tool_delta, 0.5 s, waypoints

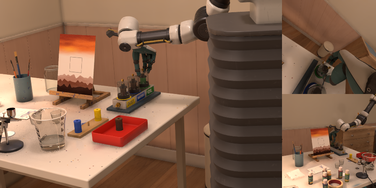R -25 500 1839, 0 100 0, 52 1 85, 40, tips 15 19 124, 24 73 125, 6 73 125, -10 42 56, -22 42 51. Base. Camera 1338, -2 31 95, 100 6 0

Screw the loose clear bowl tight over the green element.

R500500499499500532485t501520496i498489498m500492498r500501500l500500500 B500500500
